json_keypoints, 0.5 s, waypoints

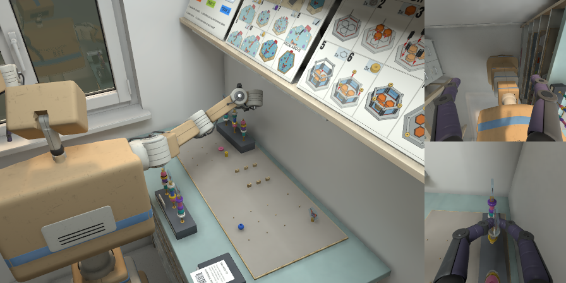R 399 -776 201, 84 -4 -55, -2 -100 3, 0, tips 0 -8 144, 0 7 146. L 398 97 321, 0 0 -100, 0 -100 0, 126, tips 0 75 146, 0 -74 147. Base. Camera -927 -86 1001, 77 -32 -56, -42 -91 -5
{"right": {"points": [298.4, -771.6, 266.5, 398.9, -766.0, 200.4, 398.5, -786.0, 201.1], "thumb": [0.0, -7.6, 144.2], "index": [0.0, 7.5, 145.9]}, "left": {"points": [397.8, 96.8, 440.7, 397.6, 24.2, 320.4, 397.7, 170.3, 320.9], "thumb": [0.0, 74.6, 146.0], "index": [0.0, -74.1, 146.5]}, "base": [0.0, 0.0, 0.000]}

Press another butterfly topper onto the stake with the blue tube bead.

{"right": {"points": [297.8, -771.9, 277.2, 398.3, -766.1, 211.3, 397.9, -786.1, 211.9], "thumb": [0.0, 22.1, 124.5], "index": [0.0, -36.8, 109.8]}, "left": {"points": [397.9, 97.2, 440.6, 397.5, 24.6, 320.3, 397.6, 170.7, 320.8]}, "base": [-0.2, 0.0, 0.000]}
